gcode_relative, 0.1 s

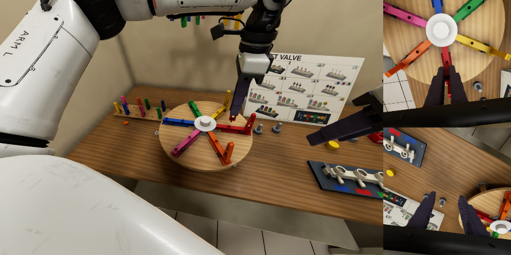R 433 -139 234, 36 10 -93, -55 83 -12, 50. L 486 68 195, 0 1 -100, 95 30 0, 11. Base. Head 28 46. Camera 141 37 443, 61 33 -72, 47 -88 0

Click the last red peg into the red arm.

T2 G91 G1 X0.0 Y-0.2 Z-1.3 A0.0 B0.0 C0.0 S0.0
